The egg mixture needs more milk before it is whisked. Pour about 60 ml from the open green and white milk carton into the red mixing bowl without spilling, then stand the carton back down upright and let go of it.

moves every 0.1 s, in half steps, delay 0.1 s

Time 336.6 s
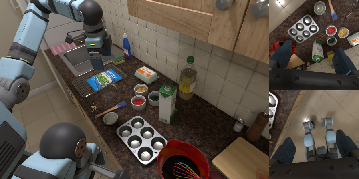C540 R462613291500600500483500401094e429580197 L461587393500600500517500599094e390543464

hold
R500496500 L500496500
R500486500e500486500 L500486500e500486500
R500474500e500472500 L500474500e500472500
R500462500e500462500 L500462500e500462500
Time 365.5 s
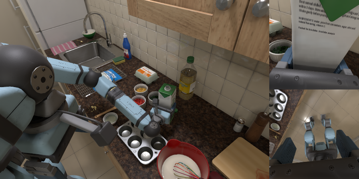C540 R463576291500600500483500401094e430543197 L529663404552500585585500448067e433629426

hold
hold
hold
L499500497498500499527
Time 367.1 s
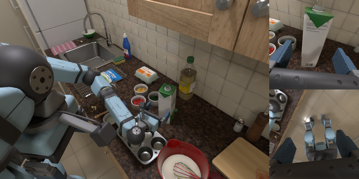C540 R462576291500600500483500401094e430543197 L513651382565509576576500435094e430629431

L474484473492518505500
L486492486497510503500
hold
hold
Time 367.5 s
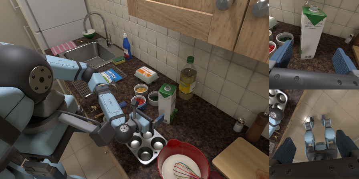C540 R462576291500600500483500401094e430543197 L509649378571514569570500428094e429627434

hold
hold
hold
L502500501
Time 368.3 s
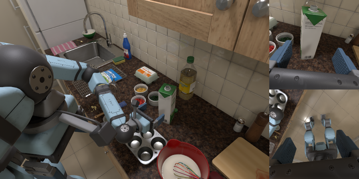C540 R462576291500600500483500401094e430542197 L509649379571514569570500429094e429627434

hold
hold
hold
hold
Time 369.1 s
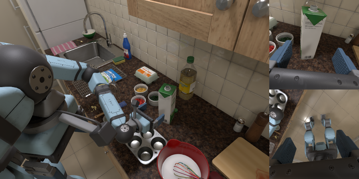C540 R462576291500600500483500401094e430542197 L509649379571514569570500428094e429627434

hold
hold
hold
hold
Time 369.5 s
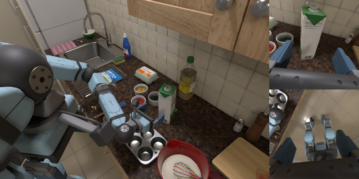C540 R462576291500600500483500401094e430542197 L509649379571514569570500428094e429627434

hold
hold
hold
hold
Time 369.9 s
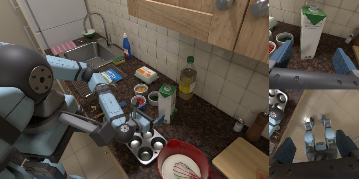C540 R462576291500600500483500401094e430542197 L509649379571514569570500428094e429627434

hold
hold
hold
hold
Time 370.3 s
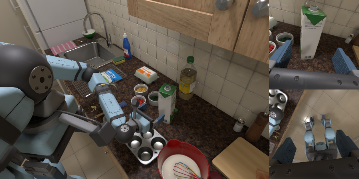C540 R462576291500600500483500401094e430542197 L509649379571514569570500428094e429627434

hold
hold
hold
hold
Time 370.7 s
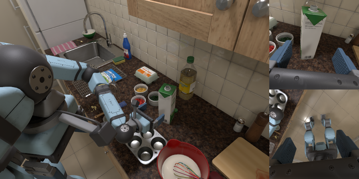C540 R462576291500600500483500401094e430542197 L509649379571514569570500428094e429627434

hold
hold
hold
hold
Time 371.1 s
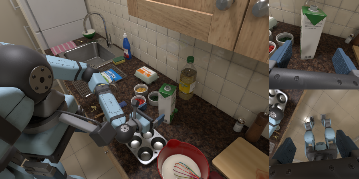C540 R462576291500600500483500401094e430542197 L509649379571514569570500428094e429627434

hold
hold
hold
hold
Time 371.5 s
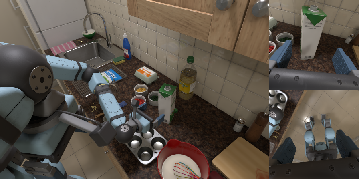C540 R462576291500600500483500401094e430542197 L509649379571514569570500428094e429627434

hold
hold
hold
hold
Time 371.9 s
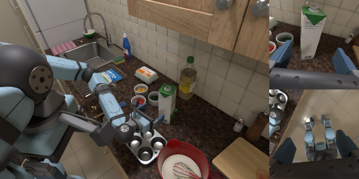C540 R462576291500600500483500401094e430542197 L509649379571514569570500428094e429627434

hold
hold
hold
hold
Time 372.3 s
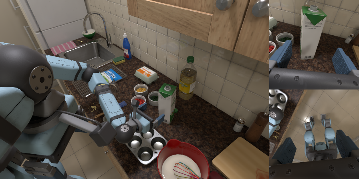C540 R462576291500600500483500401094e430542197 L509649379571514569570500428094e429627434

hold
hold
hold
hold
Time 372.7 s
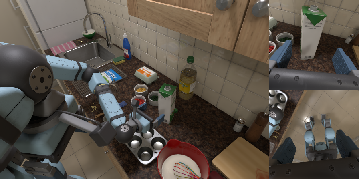C540 R462576291500600500483500401094e430542197 L509649379571514569570500428094e429627434

hold
hold
hold
hold
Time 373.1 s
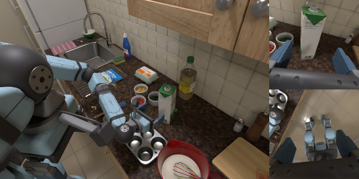C540 R462576291500600500483500401094e430542197 L509649379571514569570500428094e429627434

hold
hold
hold
hold
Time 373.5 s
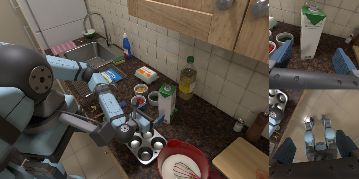C540 R462576291500600500483500401094e430542197 L509649379571514569570500428094e429627434

hold
hold
hold
hold
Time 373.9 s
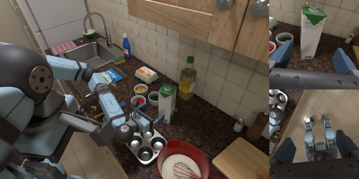C540 R462576291500600500483500401094e430542197 L509649379571514569570500428094e429627434

hold
hold
hold
hold
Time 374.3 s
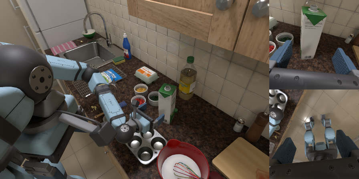C540 R462576291500600500483500401094e430542197 L509649379571514569570500428094e429627434

hold
hold
hold
hold
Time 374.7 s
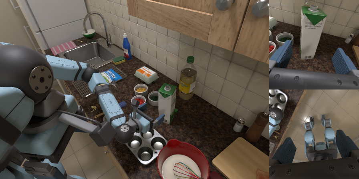C540 R462576291500600500483500401094e430542197 L509649379571514569570500428094e429627434

hold
hold
hold
hold
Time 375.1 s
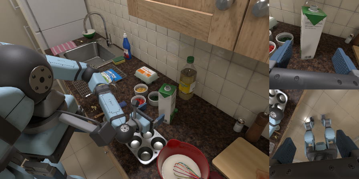C540 R462576291500600500483500401094e430542197 L509649379571514569570500428094e429627434

hold
hold
hold
hold
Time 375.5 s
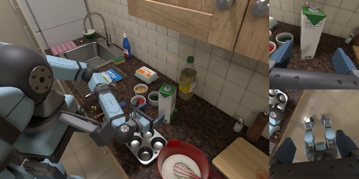C540 R462576291500600500483500401094e430542197 L509649379571514569570500428094e429627434

hold
hold
hold
hold
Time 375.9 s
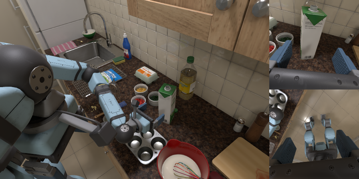C540 R462576291500600500483500401094e430542197 L509649379571514569570500428094e429627434

hold
hold
hold
hold
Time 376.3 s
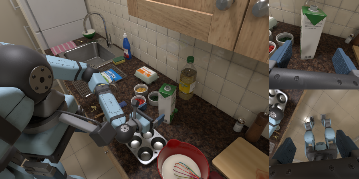C540 R462576291500600500483500401094e430542197 L509649379571514569570500428094e429627434

hold
hold
hold
hold
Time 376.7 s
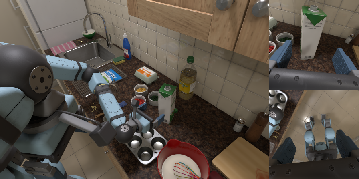C540 R462576291500600500483500401094e430542197 L509649379571514569570500428094e429627434

hold
hold
hold
hold
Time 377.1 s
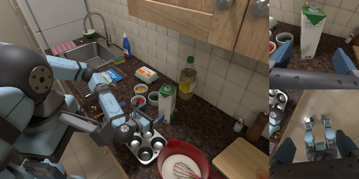C540 R462576291500600500483500401094e430542197 L509649379571514569570500428094e429627434

hold
hold
hold
hold
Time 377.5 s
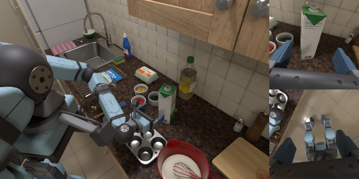C540 R462576291500600500483500401094e430542197 L509649379571514569570500428094e429627434

hold
hold
hold
hold
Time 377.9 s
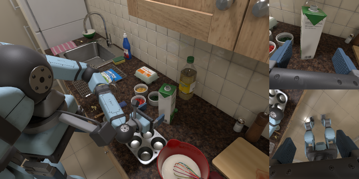C540 R462576291500600500483500401094e430542197 L509649379571514569570500428094e429627434

hold
hold
